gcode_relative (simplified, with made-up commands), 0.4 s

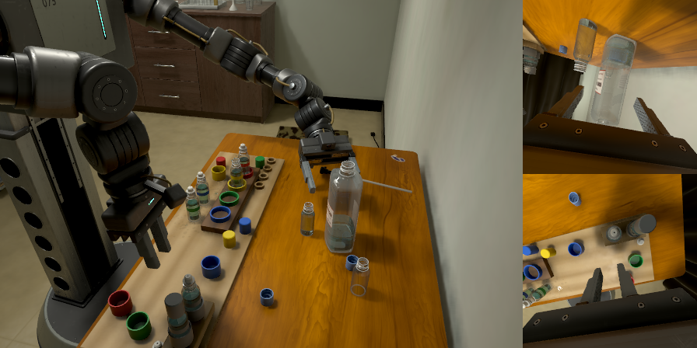R 484 -344 135, 14 1 -99, 3 -100 -1, 27. L 728 -36 114, 41 -85 -32, 90 43 0, 90. Base. Camera 794 -728 590, -26 79 -55, 95 31 -2

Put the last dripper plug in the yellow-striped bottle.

T1 G91 G1 X17.5 Y-65.4 Z-54.5 A0.2 B-2.3 C0.6 S27.1
